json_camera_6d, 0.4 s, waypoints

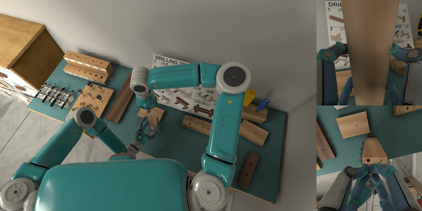R -43 8 814, 7 44 89, 15 88 -45, 2, tips 0 -6 123, 9 0 123, 0 9 124, -6 0 123. L -25 92 963, 58 -75 32, 53 5 -85, 79, tips 0 47 123, 45 0 122, 0 -45 123, -47 0 123. Base. Camera 1025, -7 -44 -90
{"right": {"position": [-0.043, 0.008, 0.814], "rotation": [0.986, -0.166, 0.001, 0.149, 0.882, -0.446], "gripper": 0.002, "thumb": [0.000, -0.006, 0.123], "index": [0.009, 0.000, 0.123], "middle": [0.000, 0.009, 0.124], "ring": [-0.006, 0.000, 0.123]}, "left": {"position": [-0.025, 0.092, 0.963], "rotation": [-0.615, -0.663, -0.426, 0.529, 0.054, -0.847], "gripper": 0.079, "thumb": [0.000, 0.047, 0.123], "index": [0.045, 0.000, 0.122], "middle": [0.000, -0.045, 0.123], "ring": [-0.047, 0.000, 0.123]}, "base": [0.000, 0.000, 0.000]}

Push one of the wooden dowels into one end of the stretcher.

{"right": {"position": [-0.045, 0.012, 0.822], "rotation": [0.986, -0.167, 0.001, 0.150, 0.882, -0.446], "gripper": 0.000, "thumb": [0.002, 0.009, 0.114], "index": [-0.018, 0.002, 0.104], "middle": [0.004, -0.018, 0.105], "ring": [0.012, 0.002, 0.111]}, "left": {"position": [-0.025, 0.092, 0.963], "rotation": [-0.615, -0.664, -0.426, 0.529, 0.054, -0.847], "gripper": 0.064, "thumb": [0.000, 0.003, 0.106], "index": [-0.014, -0.003, 0.083], "middle": [0.006, 0.015, 0.084], "ring": [0.009, -0.004, 0.094]}, "base": [0.000, 0.000, -0.001]}
